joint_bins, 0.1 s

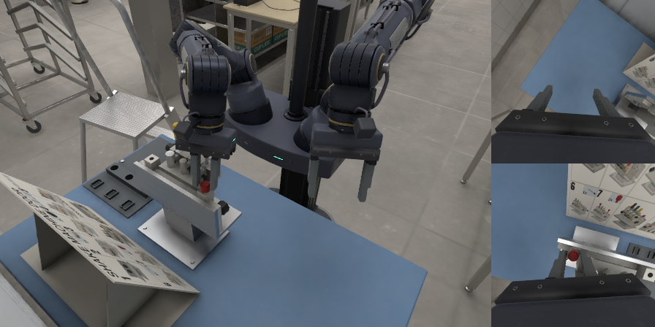R joints -25 63 43 41 -58 88 30, 585 120 216, 24 9 -97, 34 -94 0, 28. L joints -12 10 -18 83 -26 68 28, 496 368 266, 29 17 -94, 50 -86 0, 80. Torso joints 499. Base. Camera 942 491 710, -60 -45 -66, -60 80 0

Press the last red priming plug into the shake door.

128 124 128 125 130 133 124 65 128 128 128 128 128 128 128 185 128 128 128 128
